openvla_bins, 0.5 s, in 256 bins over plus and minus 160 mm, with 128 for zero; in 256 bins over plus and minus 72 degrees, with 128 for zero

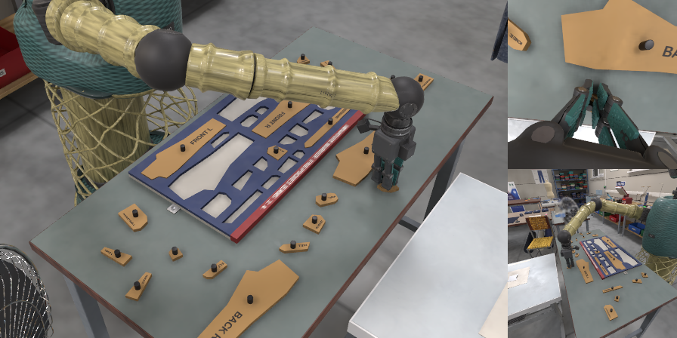R 304 18 1364, 1 71 71, 74 -48 47, 11. Base. Camera 996, -1 -71 -71

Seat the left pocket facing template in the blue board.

122 106 110 128 127 127 0 128 128 128
